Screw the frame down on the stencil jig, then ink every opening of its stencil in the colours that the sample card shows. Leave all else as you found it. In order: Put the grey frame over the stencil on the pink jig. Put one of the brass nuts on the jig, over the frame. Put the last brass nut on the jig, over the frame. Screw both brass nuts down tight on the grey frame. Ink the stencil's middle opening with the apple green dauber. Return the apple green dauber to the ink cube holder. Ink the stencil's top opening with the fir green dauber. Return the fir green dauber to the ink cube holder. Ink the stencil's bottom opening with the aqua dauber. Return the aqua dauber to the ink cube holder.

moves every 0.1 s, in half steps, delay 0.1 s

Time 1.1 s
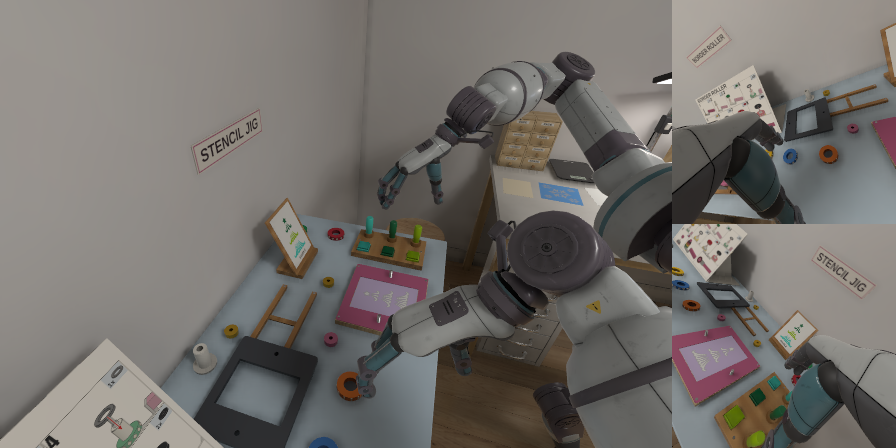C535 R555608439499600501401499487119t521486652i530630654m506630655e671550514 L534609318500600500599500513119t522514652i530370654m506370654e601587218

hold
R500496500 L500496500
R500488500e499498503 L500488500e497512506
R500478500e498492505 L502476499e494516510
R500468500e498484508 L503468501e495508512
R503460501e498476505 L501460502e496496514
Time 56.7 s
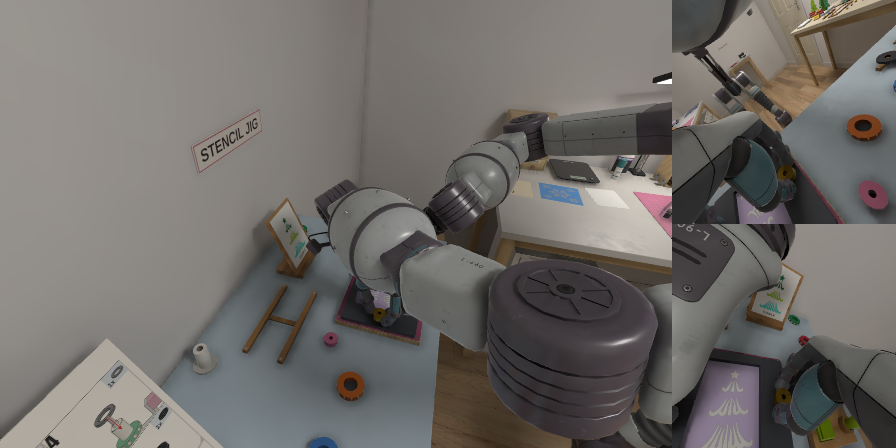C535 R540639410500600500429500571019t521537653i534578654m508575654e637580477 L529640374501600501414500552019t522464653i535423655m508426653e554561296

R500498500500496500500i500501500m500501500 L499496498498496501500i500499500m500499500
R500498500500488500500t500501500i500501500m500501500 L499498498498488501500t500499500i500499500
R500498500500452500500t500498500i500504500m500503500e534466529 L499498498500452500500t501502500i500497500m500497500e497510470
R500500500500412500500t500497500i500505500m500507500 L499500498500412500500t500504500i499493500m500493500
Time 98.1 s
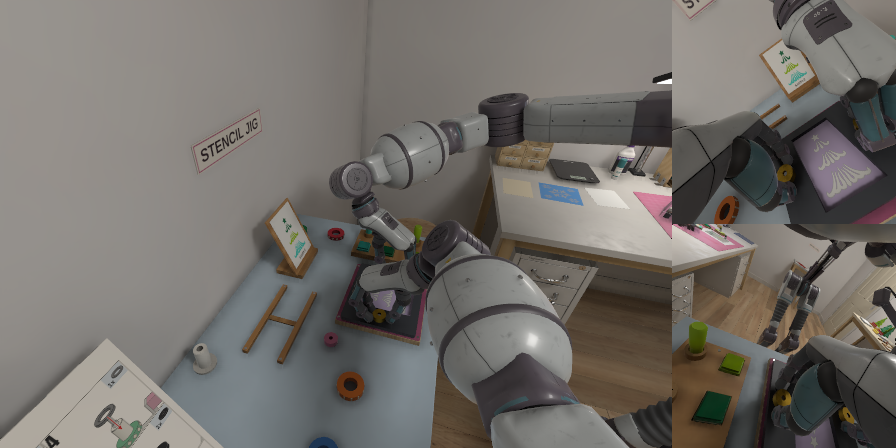C535 R540640410500600500584500445024t521534653i534579655m509578654e612565466 L528641373500600500594500467024t521466653i534421655m509422654e556570249

R500502500500580500500t502521495i499491497m500493497 L502502499499580498500t501485497i499507498m500505498
R501500502500594500500t504534488i497484494m500488494 L502500499502592499500t502474492i498514496m499511494e498446451
R501498502500586500500t504536486i497482493m499485493e570498548 L502500499502586499500t504465486i497519493m499516492
R500498500498578501500t505536486i497482494m499484493 L503500501503580498500e490430490
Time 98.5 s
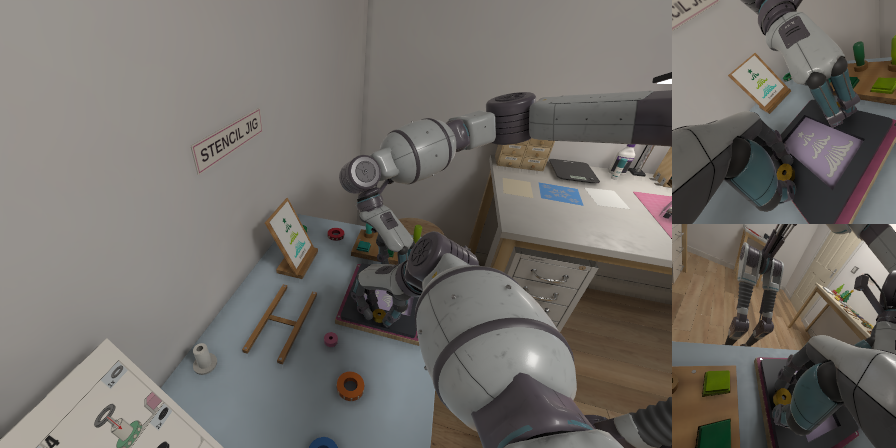C535 R540641410501600501551500414019t520537653i534577654m509577654e621566473 L528642373500600499570499429020t522463653i534422655m509423654e556563242

R500498500498570501500 L503500501503570496500t504467487i497520493m499516492
R502498499499562503500 L503498501501560497500e488450516
R502498499499556503500t506535486 L503498501499554498500
R502498499499554503500e547484526 L503498501500554500500
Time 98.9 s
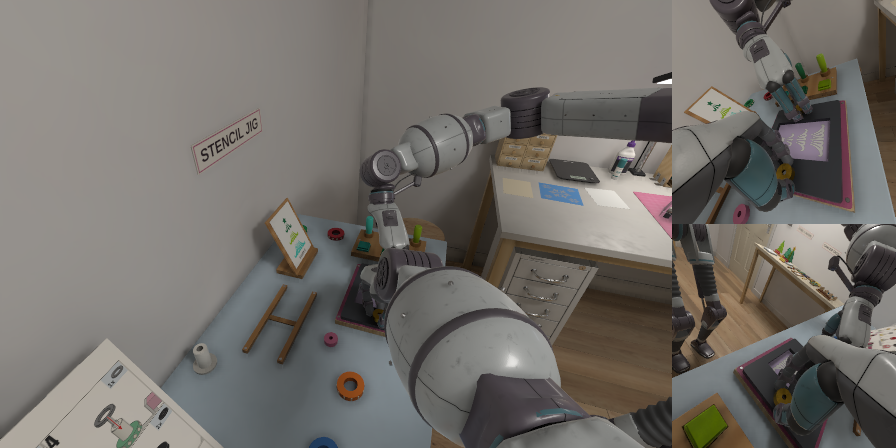C535 R540641410501600501503501400019t520538653i534576655m509576654e633564480 L528642373500600500527500404018t521461652i534422654m508424654e554551242

R500498500498554501500e541472525 L503498501502556499500e496514518
R500498500499558503500 L503498501499558498500
R500498500501560502500 L504498503499562498500
R502500499501562502500 L504498503500564500500e500546537
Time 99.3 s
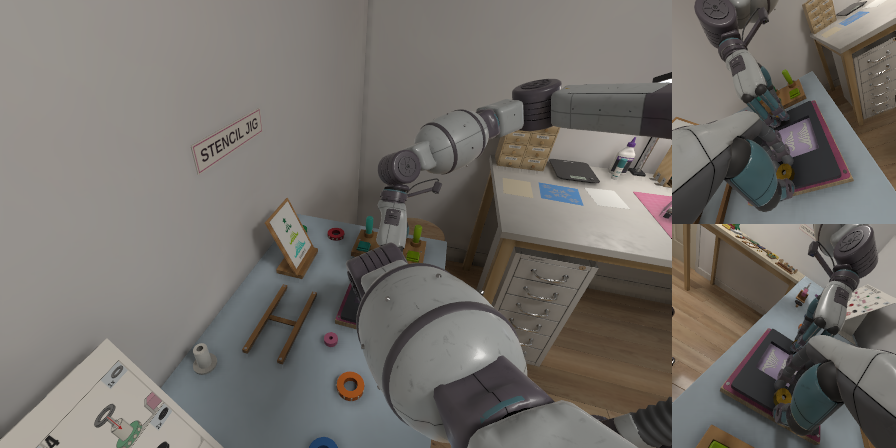C535 R540641410501600500464500407019t521538653i535576655m509576654e642560485 L528642373500600500488500401017t520461652i535422654m508424653e553553245

R500500500501562502500 L504498503502564499500
R502500499501562502500 L504498503499564498500e496522558
R502500499500562500500e529512507 L504498503497562499500
R502500499500562500500e529536502 L505498502498562501500
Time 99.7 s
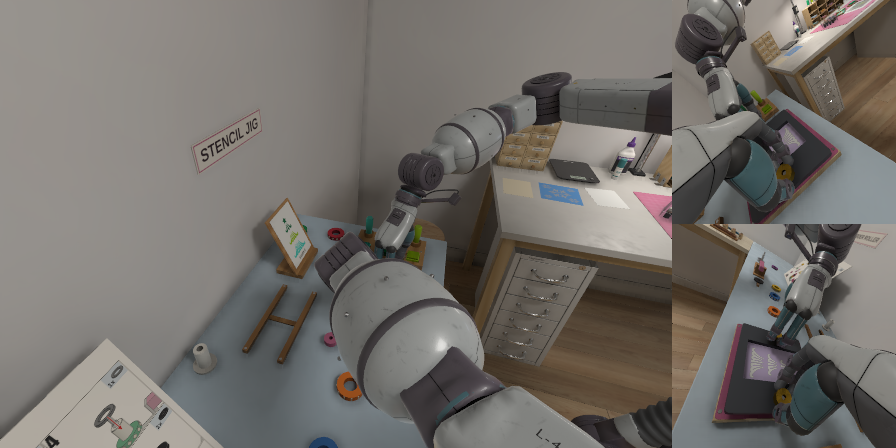C535 R540641410501600501428501431019t521537653i535576655m509576654e648557488 L528642373500600501446501416017t520462652i534423654m508424653e553561254

R502500499500566500500e528556496 L505498502498566501500
R502500499503572501500e519564489 L504498500497572499500t506466487m500514494
R502500499503576501500 L505498502497576499500
R502500499503582501500t507536486i496482493 L505498502497582499500
